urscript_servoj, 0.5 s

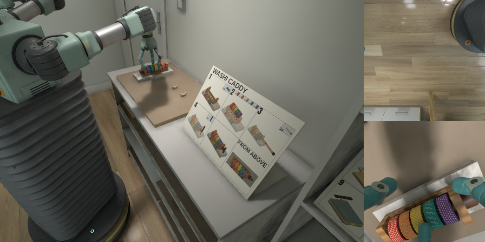R joints 99 18 -112 65 -109 100 101, 608 -170 121, -5 -12 -99, -2 99 -12, 72, tips 0 -44 147, 38 22 147, -38 22 147. L joints 101 -5 62 120 12 138 95, 287 447 316, 0 0 -100, 0 -100 0, 142, tips 0 82 147, 71 -41 147, -71 -41 147. Torso joints 346. Base. Camera -310 -883 650, 67 38 -63, 49 -87 0
servoj([1.7248, 0.3222, -1.9488, 1.1279, -1.8964, 1.7535, 1.7645]) # right
rq_move(125) # right
set_thumb([0.000, -0.044, 0.147]) # right
set_index([0.038, 0.022, 0.147]) # right
set_middle([-0.038, 0.022, 0.147]) # right
servoj([1.7711, -0.0872, 1.0863, 2.0961, 0.2074, 2.4170, 1.6612]) # left
rq_move(0) # left
set_thumb([0.000, 0.082, 0.147]) # left
set_index([0.071, -0.041, 0.147]) # left
set_middle([-0.071, -0.041, 0.147]) # left
set_torso([0.346])
set_base([0.000, 0.000, 0.0000])

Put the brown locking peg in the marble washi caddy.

servoj([1.7691, 0.6064, -1.9925, 1.2427, -1.9351, 1.6891, 1.6310]) # right
rq_move(183) # right
set_thumb([0.000, -0.030, 0.147]) # right
set_index([0.027, 0.016, 0.147]) # right
set_middle([-0.027, 0.016, 0.147]) # right
set_base([0.000, 0.000, -0.0001])
